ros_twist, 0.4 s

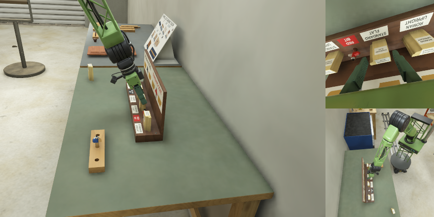R 927 -119 85, 30 -30 -90, 70 71 0, 66. Camera 136 -707 601, 74 45 -49, 55 -83 7

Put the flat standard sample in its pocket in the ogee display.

twist: {linear: {x: -0.068, y: 0.070, z: 0.149}, angular: {x: 0.00, y: 0.00, z: 0.00}}
gripper: {position: 0.103}
